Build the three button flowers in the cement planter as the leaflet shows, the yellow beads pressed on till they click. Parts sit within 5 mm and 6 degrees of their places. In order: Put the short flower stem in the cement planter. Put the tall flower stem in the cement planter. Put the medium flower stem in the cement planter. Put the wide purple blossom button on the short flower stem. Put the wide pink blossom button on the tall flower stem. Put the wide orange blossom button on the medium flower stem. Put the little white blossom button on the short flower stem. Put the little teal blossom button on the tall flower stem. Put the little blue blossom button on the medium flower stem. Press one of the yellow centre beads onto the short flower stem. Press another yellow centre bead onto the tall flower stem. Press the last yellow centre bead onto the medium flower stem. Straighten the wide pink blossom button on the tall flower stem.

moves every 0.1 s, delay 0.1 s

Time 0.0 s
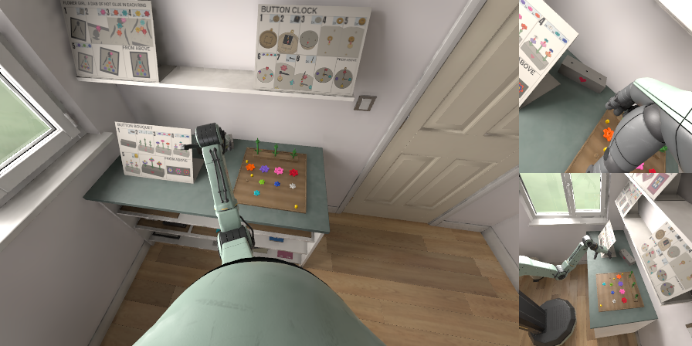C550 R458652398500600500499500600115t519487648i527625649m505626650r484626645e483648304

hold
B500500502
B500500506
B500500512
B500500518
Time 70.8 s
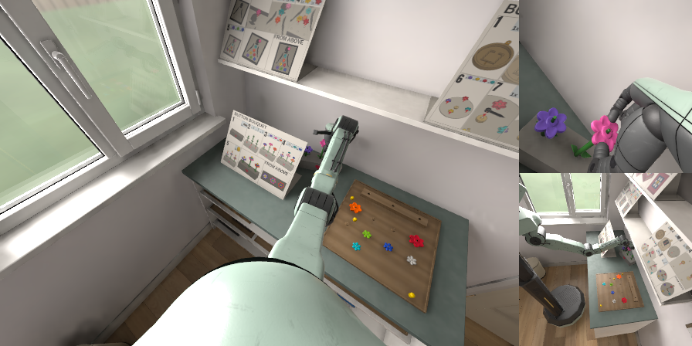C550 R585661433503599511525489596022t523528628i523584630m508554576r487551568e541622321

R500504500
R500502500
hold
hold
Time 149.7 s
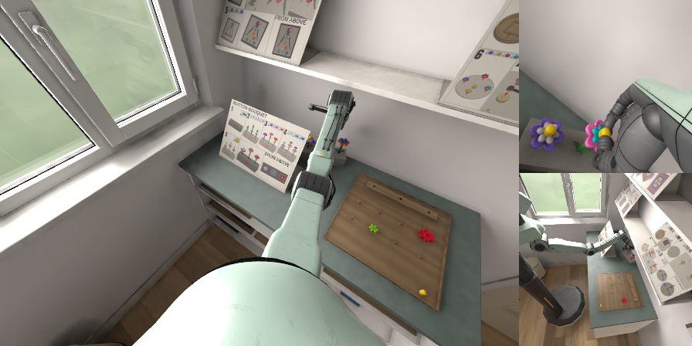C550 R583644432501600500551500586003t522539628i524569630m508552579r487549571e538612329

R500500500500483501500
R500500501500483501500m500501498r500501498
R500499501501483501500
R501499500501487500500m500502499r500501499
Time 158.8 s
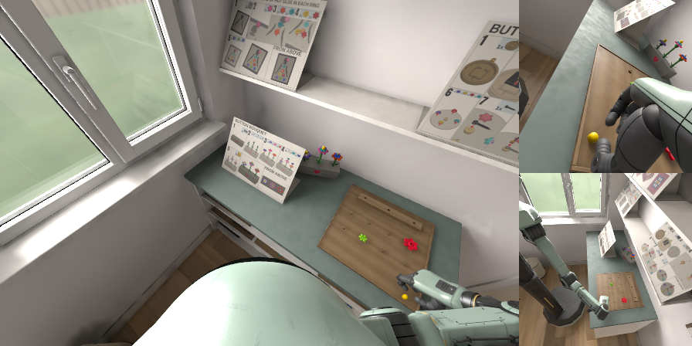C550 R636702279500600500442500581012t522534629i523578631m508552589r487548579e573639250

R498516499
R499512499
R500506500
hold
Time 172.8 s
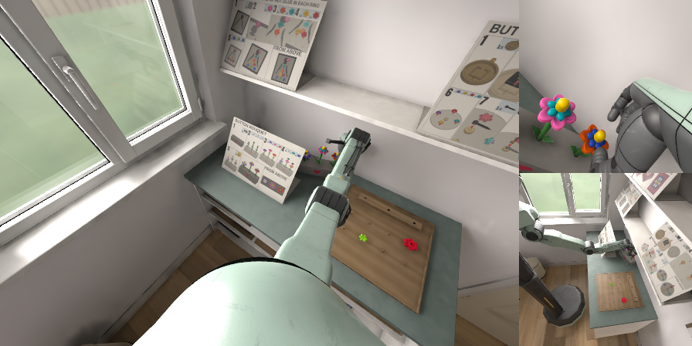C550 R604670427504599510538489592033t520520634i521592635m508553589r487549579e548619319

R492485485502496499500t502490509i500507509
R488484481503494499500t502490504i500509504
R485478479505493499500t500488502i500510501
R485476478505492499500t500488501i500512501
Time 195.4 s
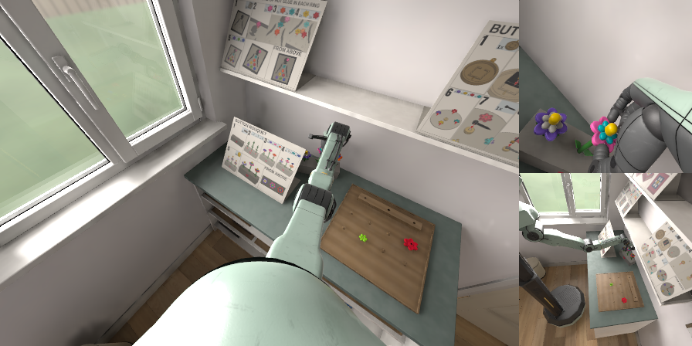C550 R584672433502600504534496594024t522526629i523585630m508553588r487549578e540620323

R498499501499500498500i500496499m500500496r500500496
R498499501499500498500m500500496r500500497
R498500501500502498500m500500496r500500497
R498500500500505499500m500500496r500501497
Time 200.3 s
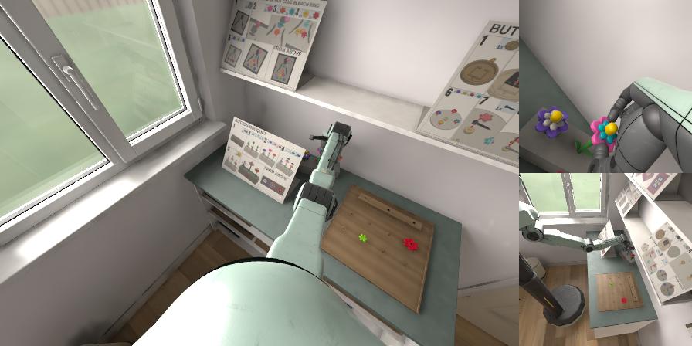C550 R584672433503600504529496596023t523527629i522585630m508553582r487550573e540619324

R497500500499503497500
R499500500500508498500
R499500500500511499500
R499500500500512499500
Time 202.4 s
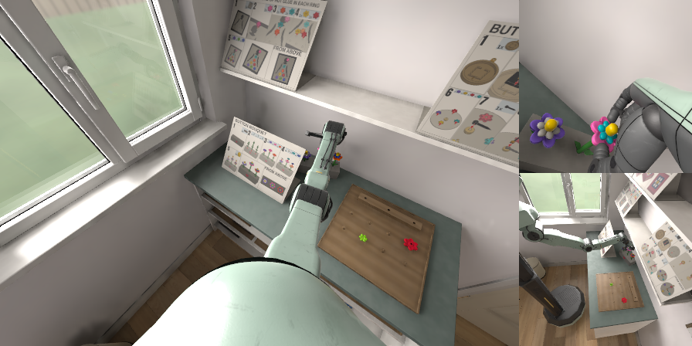C550 R584672433502600504546496589023t522527629i522585630m508553582r487550573e538621323

R500500500500490500500
R500499500501489500500
R500499501501490500500
R500500500500492500500
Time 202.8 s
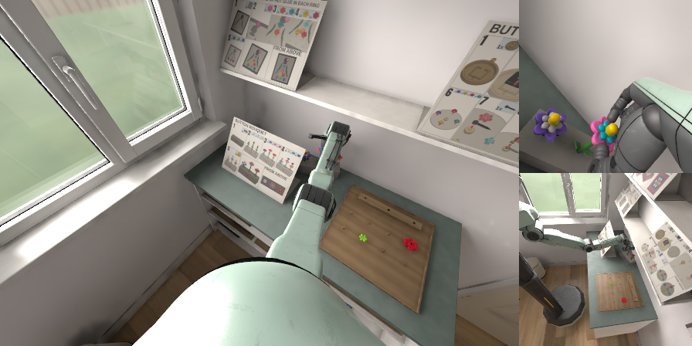C550 R584672433502600504532495595023t522527629i522585630m508553582r487550573e540620323

hold
R500500500
R500501500
R500501500
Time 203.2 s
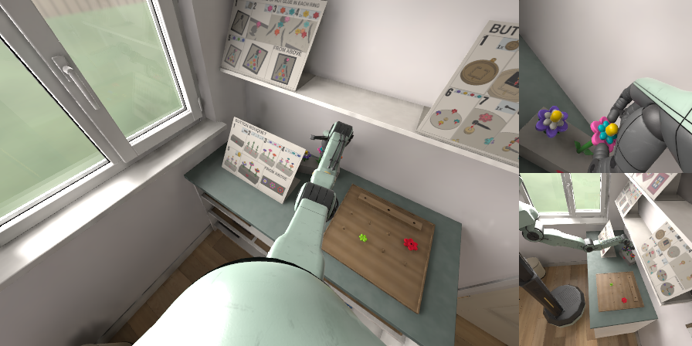C550 R584672433502600504527496596023t522527629i522585630m508553582r487550573e541619323

R500501500
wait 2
Ri500498500
Rt500501500i500499500
Rt500499500i500501500
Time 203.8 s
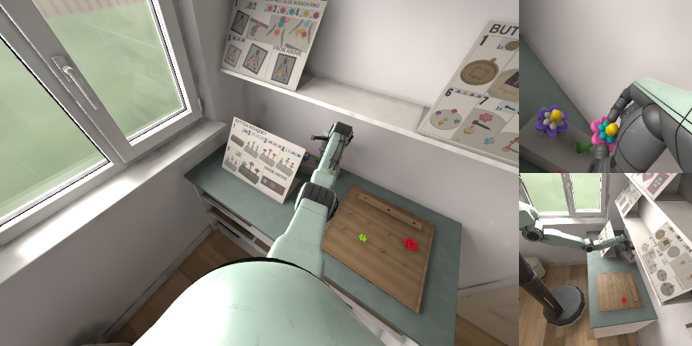C550 R585672433502600504527496596023t522527629i522585630m508553582r487550573e541618323

hold
Rt500499500i500501500
Rt500498500i500501500
Rt500496500i500503500
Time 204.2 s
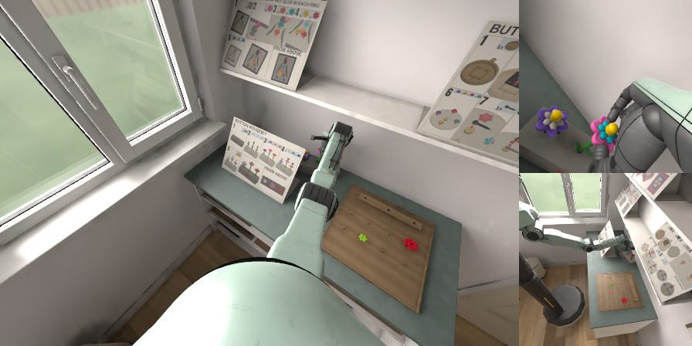C550 R585672433502600504527496596025t522526629i522586631m508553582r487550573e541619323

hold
Rt500499500m500500503r500499503
Rm500499505r500499505
Rm500499506r500499505
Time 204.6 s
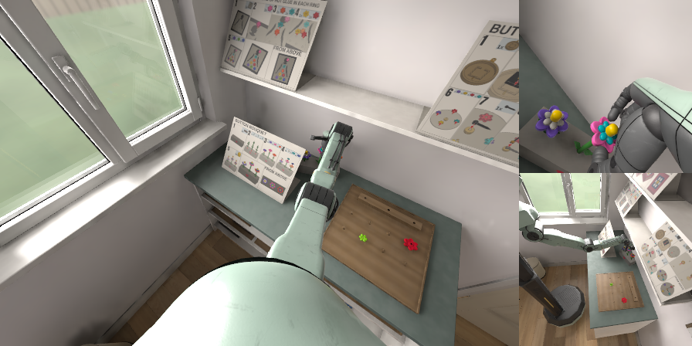C550 R585672433502600504527496596030t522522629i522589631m508553582r487549573e541619323

Rm500500504r500500504
Rm500500503
hold
hold
R500498500502500500500t498497505i499504505
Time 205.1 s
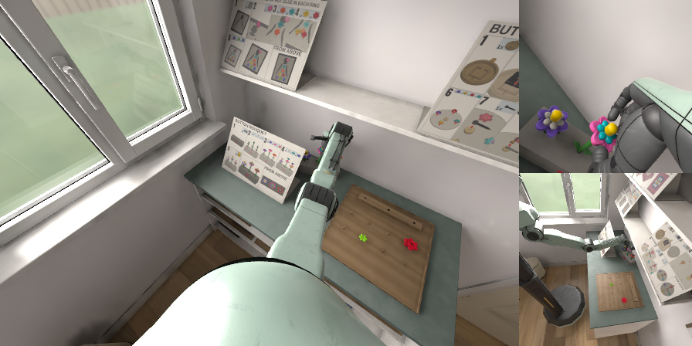C550 R585672433502600504527496596029t522523629i522589631m508552589r487549579e541619323

R500495500503500499500t497493511i498506510
R500492499505500499500t496491515i497509515
R499489499506500499500t499491514i499506513
R499487499506500498500t502492508i499509508
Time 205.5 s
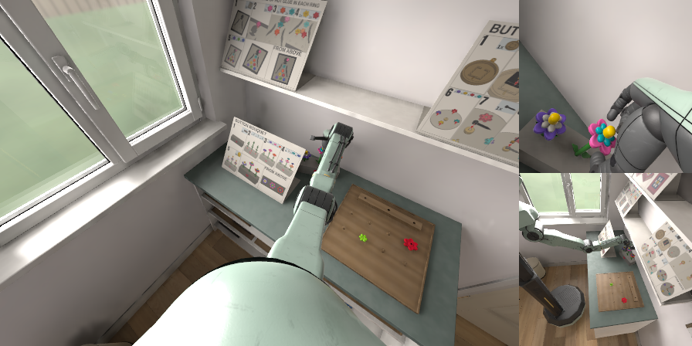C550 R585670433503600509527491596039t519516640i520597642m508552589r487549579e541622321

R500483500506500498500t501490504i500509503
R500482499506500499500t502490501i500512501
R500482498505500499500t500488500i500512500
R503482494t500488500i500508501
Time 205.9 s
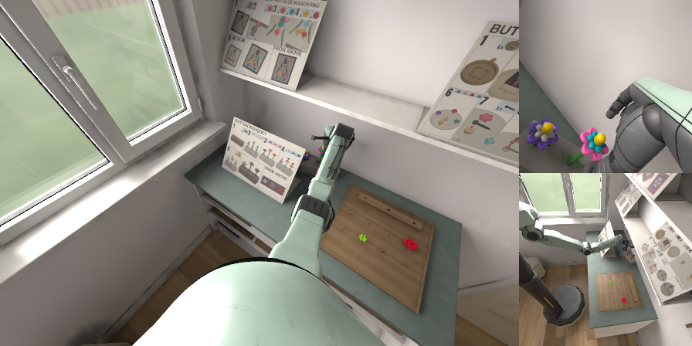C550 R585663433505598518527481594058t520504649i519609650m508552590r487549579e539627317

R505484488501500500500t498488499i500510499
R508488480502500500500t499491498i501508498
R511491475502500499500
R512493471t500498499
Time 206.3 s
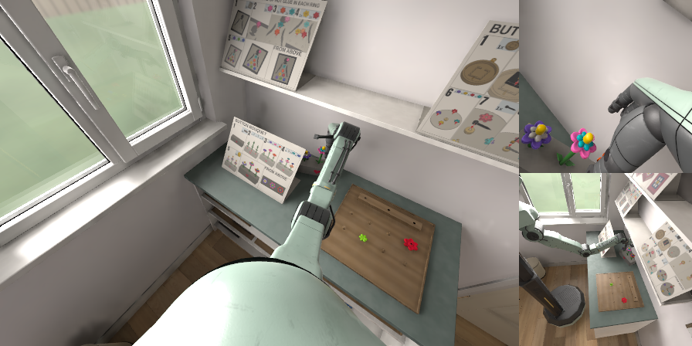C550 R587656428506597522527477594079t520489648i519622649m508552590r487549579e540632313

R513494470t500499500
R512495472500499501500
R511496476
R507498485500500500500
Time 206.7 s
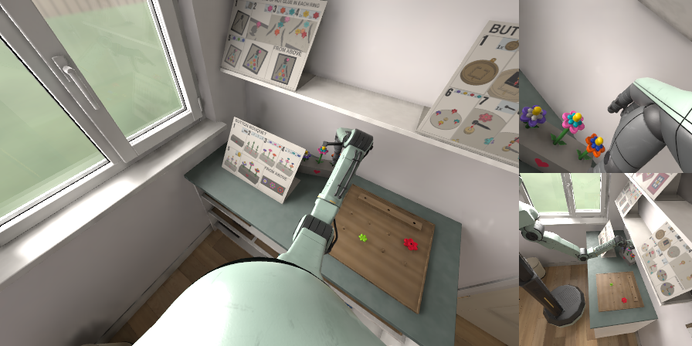C550 R592653416507597523526476593081t519487647i520621650m508552590r487549579e541638306

hold
hold
hold
hold
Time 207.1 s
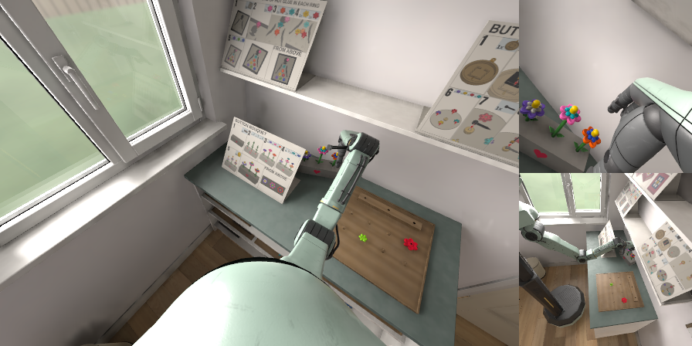C550 R594653412507597524526475593081t519487647i520621650m508552590r487549579e542639304

hold
hold
hold
hold
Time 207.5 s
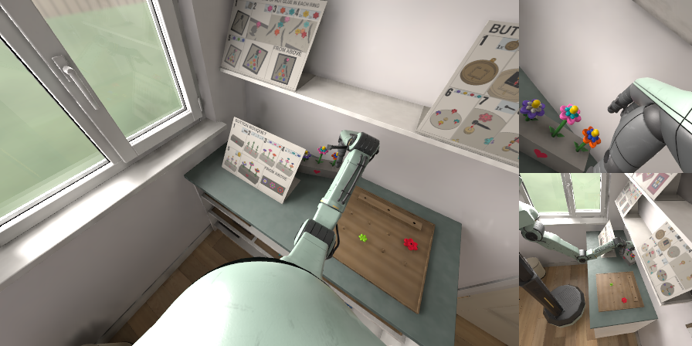C550 R594653412507597523526476593081t519487647i520621650m508552590r487549579e542639304

hold
hold
hold
hold
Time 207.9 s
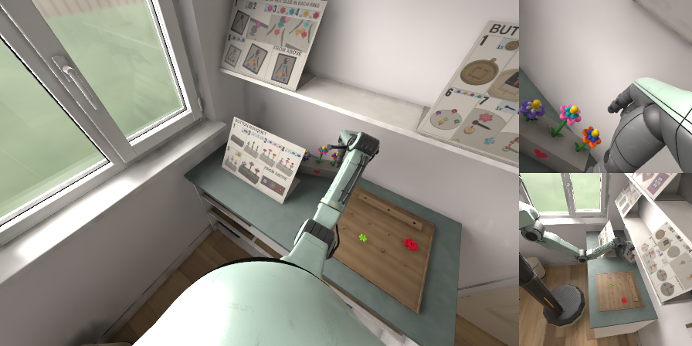C550 R594653412507597523526476593081t519487647i520621650m508552590r487549579e542639304

hold
hold
hold
hold
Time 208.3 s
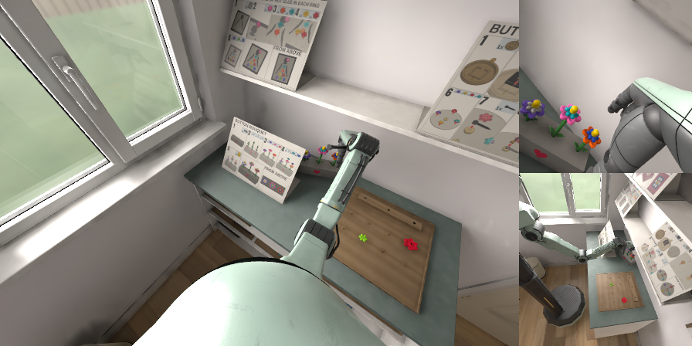C550 R594653412507597523526476593081t519487647i520621650m508552590r487549579e542639304

done
